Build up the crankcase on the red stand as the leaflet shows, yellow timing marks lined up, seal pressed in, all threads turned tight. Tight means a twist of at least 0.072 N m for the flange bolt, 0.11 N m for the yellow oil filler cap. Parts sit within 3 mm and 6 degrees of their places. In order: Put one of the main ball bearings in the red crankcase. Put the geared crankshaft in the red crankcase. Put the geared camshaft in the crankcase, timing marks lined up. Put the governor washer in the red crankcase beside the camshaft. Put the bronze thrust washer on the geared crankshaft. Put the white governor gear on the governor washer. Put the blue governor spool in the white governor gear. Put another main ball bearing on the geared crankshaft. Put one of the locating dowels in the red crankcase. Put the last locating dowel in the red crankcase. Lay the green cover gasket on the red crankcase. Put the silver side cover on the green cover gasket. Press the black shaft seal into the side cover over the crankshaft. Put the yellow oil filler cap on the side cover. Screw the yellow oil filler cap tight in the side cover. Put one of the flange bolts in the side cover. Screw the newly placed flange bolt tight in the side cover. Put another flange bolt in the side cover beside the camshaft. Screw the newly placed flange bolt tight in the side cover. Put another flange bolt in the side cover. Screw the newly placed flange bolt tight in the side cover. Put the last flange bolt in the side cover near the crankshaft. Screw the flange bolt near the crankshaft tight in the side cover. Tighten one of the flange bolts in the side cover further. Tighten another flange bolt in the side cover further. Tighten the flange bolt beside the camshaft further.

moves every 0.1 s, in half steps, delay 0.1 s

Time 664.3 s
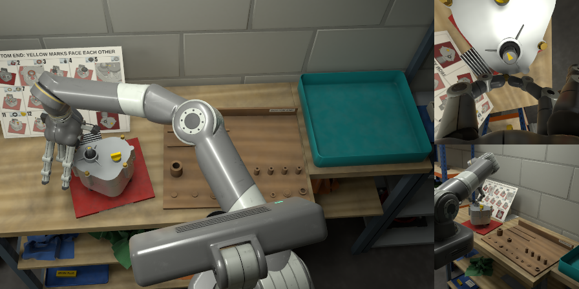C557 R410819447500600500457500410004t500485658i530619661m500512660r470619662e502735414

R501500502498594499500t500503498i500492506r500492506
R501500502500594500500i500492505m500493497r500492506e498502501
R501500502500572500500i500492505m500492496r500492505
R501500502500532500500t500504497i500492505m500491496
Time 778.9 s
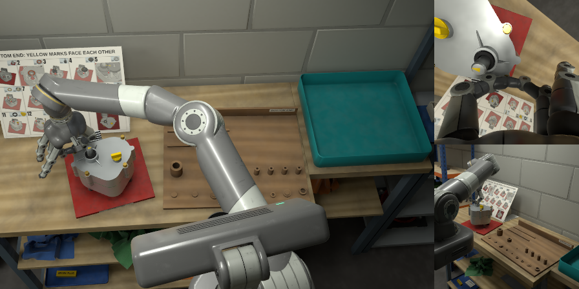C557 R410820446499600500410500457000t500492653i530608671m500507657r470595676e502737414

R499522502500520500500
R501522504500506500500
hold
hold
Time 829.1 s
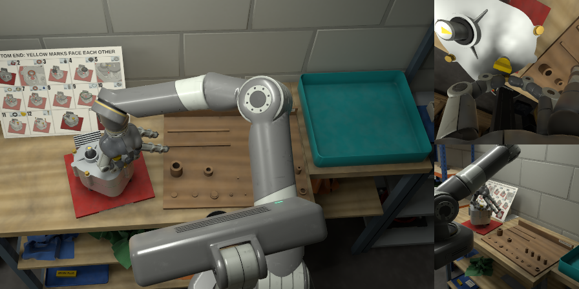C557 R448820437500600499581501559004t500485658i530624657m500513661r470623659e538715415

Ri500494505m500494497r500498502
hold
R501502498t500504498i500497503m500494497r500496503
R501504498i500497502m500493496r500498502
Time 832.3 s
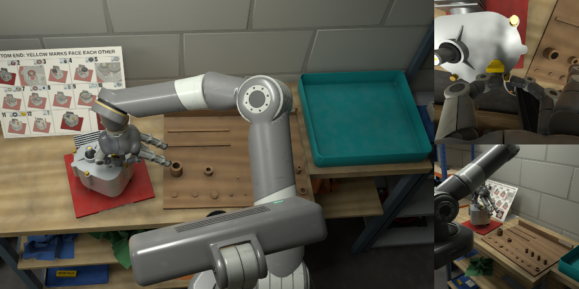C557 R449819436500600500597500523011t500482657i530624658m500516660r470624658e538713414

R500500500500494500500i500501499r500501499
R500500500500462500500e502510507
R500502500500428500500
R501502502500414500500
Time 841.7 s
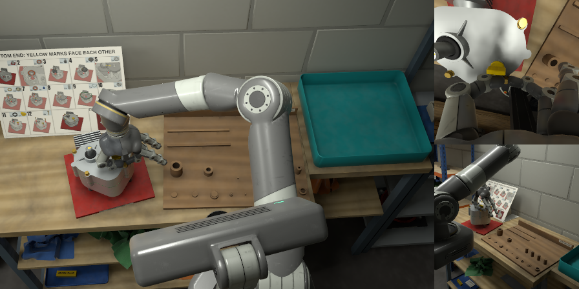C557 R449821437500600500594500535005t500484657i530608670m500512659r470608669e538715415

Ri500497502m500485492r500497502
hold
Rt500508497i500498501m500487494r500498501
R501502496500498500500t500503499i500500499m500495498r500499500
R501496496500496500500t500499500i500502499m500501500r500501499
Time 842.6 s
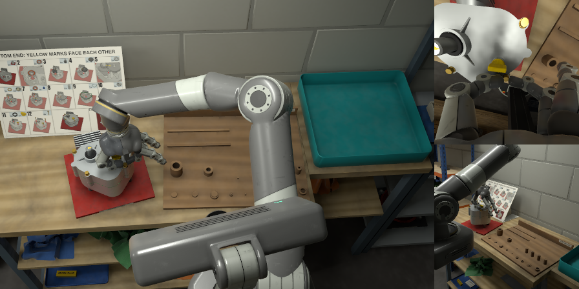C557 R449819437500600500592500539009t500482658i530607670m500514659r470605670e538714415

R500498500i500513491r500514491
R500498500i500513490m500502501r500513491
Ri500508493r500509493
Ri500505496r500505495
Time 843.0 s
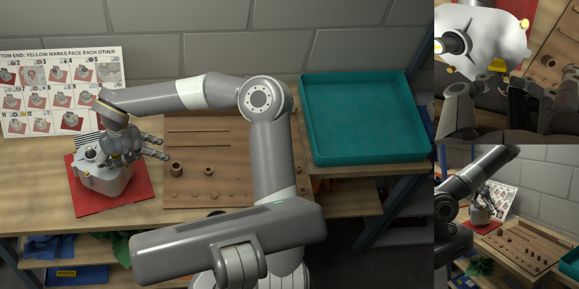C557 R449819437500600500592500539012t500481658i530620662m500516660r470620661e538713415

Rr500503497
Rr500502498
R500500500500494500500i500502498
R500500500500460500500e503508505
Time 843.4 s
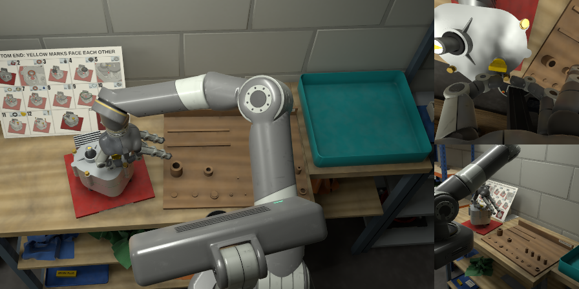C557 R449819437500600500592500540012t500481658i530624658m500517660r470624657e538714415

R500502500500422500500
R500502500500406500500e504512507
R500502500500406500500
R500502500500430500500
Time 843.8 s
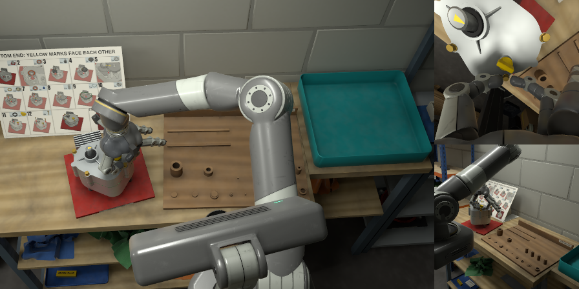C557 R448819437500600500554500584012t500481658i530624657m500517660r470624657e539716416

R500502500500470500500
R500502500
hold
hold
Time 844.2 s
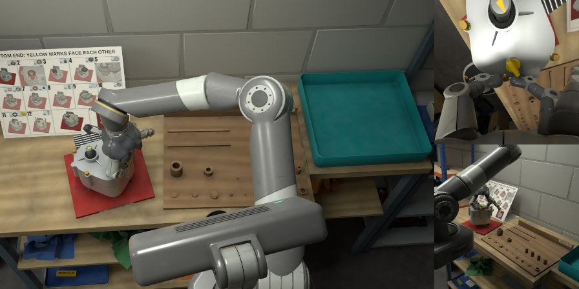C557 R448820437500600500534500594012t500481658i530624657m500517660r470624657e539716416

Rt500501500m500499500
Rt500505500m500495500
hold
Rt500504500m500495500
Rt500499500m500495500
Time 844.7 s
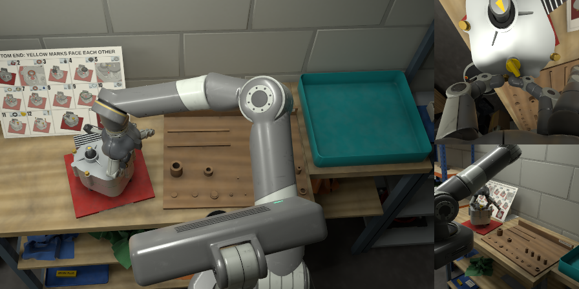C557 R448820437500600500535500594005t500484658i530624657m500512660r470624657e539716416

Rt500502498m500496497
Ri500496503m500495497r500497503
Rt500504498i500495504r500495504
Rt500505498i500494505m500495498r500494505
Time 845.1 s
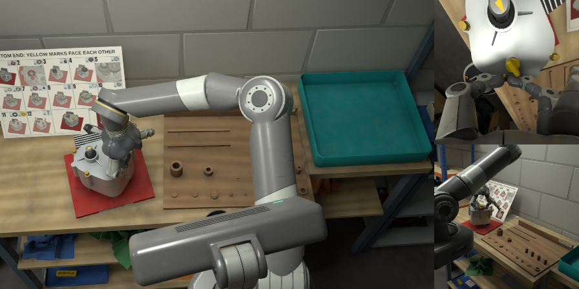C557 R448820437500600500535500594004t500484658i530621660m500511660r470622660e539716416

R500502500i500495504m500494497r500494504
R502504501i500495504m500493497r500495504
R502508501t500506497i500495503m500492496r500495503
R502510501500502500500i500496503r500496503
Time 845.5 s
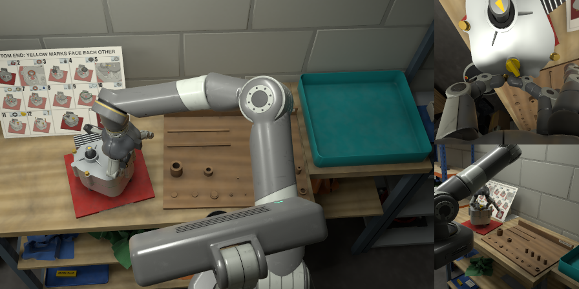C557 R448820437499600500535500594004t500484658i530615665m500511660r470615665e539716416

R502514501500506500500i500497503m500491496r500497503
R502516501500508500500t500507497i500497502m500490495r500497502
R502516501501516498500e498512506
R502516501499526498500t500508497i500499500m500488495r500498501
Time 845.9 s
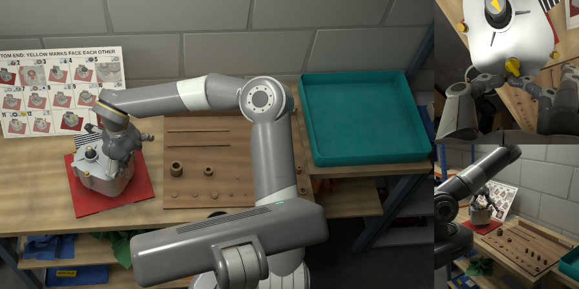C557 R448820437499600501542500591004t500484657i530610668m500512659r470610668e539716416

R502516501498534499500t500508496i500498501m500488494r500498501
R502516501500536500500i500497502m500486494r500497502
R502516501500536500500
R502514501500536500500t500509496i500496502m500485493r500497502
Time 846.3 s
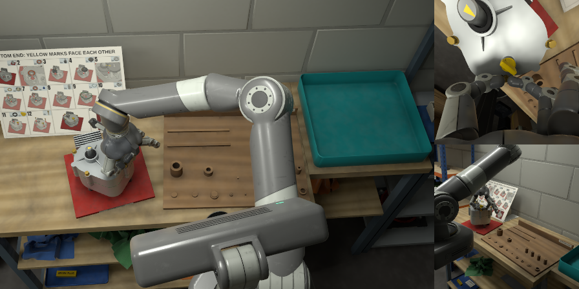C557 R448821437499600500564500577003t500485657i530608669m500511659r470608669e539716416

R500510500498536499500
R500506500499536498500i500497502r500497502e498504501
R500506500501536498500t500509496m500485492r500497502
R501508498500536500500i500498502
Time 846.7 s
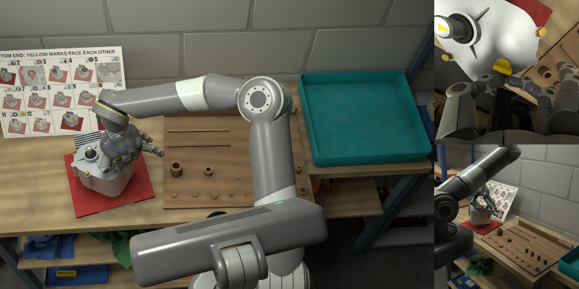C557 R448821437500600500582500557003t500485657i530605671m500511659r470605671e538716416

R502508499500536500500r500498501
R502508499500536500500
R503508497500526500500
R501506496501512498500
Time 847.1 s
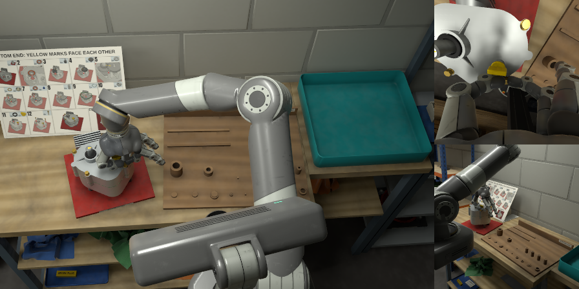C557 R448821437499600500593501536003t500485657i530603673m500511659r470603673e538715415

Re499506504
hold
hold
R501506496500500500500
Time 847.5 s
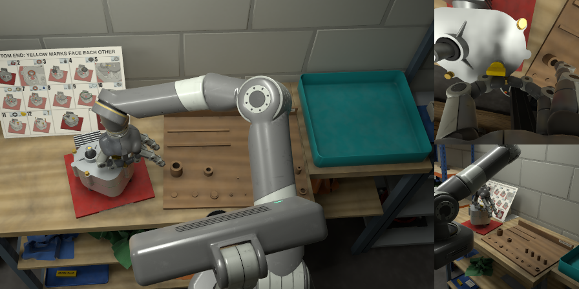C557 R448821437500600500594500534003t500485657i530603673m500511659r470602673e538715416

R501500496500498500500t500504498m500492496
R501494496500496500500t500499500m500499500
R501490496500494500500t500498500m500501500
R502486494500494500500t500497500m500503500
R500486494500496500500
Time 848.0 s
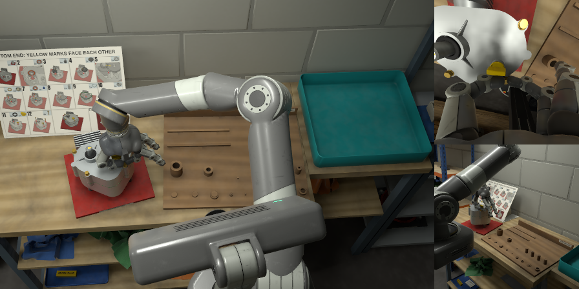C557 R449821437500600500593500538004t500484657i530603673m500511660r470602673e538715416

R500486494t500498499m500504499
R503488497
Rt500500499
Rt500501500m500502497
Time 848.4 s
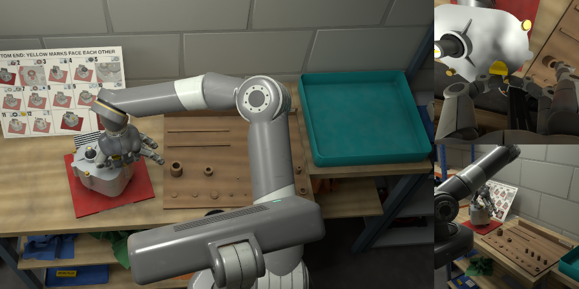C557 R448821437500600499592501539009t500482657i530603673m500514661r470602673e538715415

hold
Rm500502496
hold
R505488497502494501500
R507488498502468501500
R507488498501438498500m500501496
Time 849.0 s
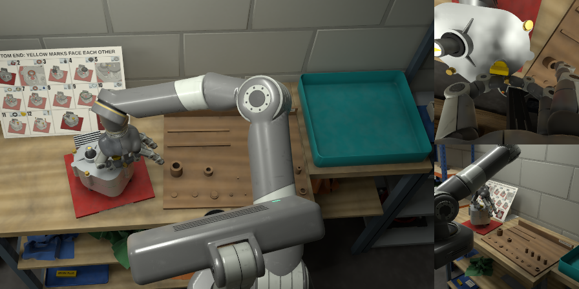C557 R448820437499600500588501548009t500483657i530603673m500515659r470602673e538715415

R502492499501426498500i500503498m500501499r500503498e503506503
R498502499500430500500t500499501i500511493m500501502r500511493e504512507
R499504502500456500500i500515490m500501503r500515490
R502502501i500514489r500515489
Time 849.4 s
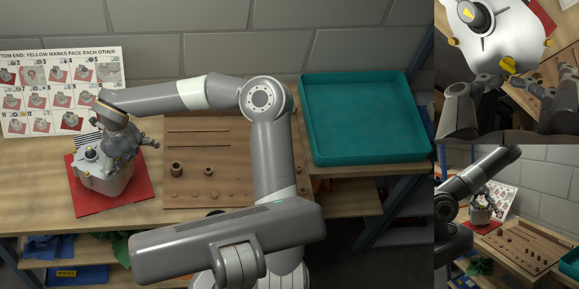C557 R449820437500600500555500583011t500482657i530613667m500517659r470612667e539716416

R501502498i500510492r500511492
Ri500507494r500507494
hold
Ri500502498r500502498
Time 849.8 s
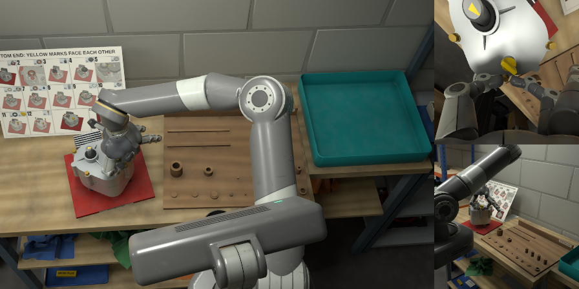C557 R449820437500600500555500583012t500482658i530623658m500517660r470623658e539716416

R500500500t500504500m500496500
Rt500505500i500501499m500495500
Rm500495500
Rt500499500m500495500
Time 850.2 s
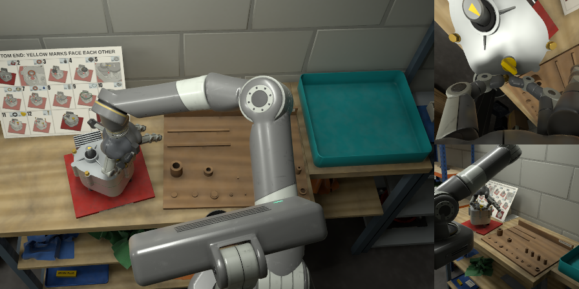C557 R448820436500600500555500583005t500485658i530624657m500513660r470625657e539716416

Rt500501499m500496498r500499501
Rt500504497i500495504m500493496r500495504
Rt500503498i500494505m500497497r500494505
Rt500504498m500496498r500495505
Rt500505498i500495504m500495498r500496504
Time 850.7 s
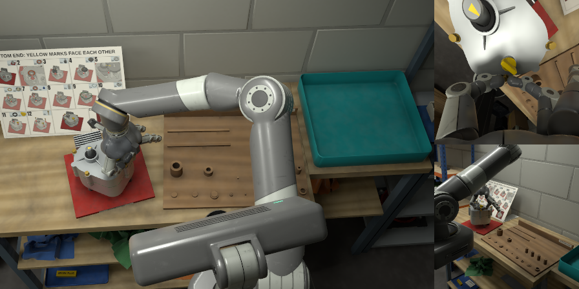C557 R448820437500600500555500583004t500484658i530620661m500512660r470620661e539716416

R500502500i500495504r500495504
R500504500i500495504m500493497r500499501
R500508500t500506497i500496503m500492496
R500510500500504500500i500497502r500499500
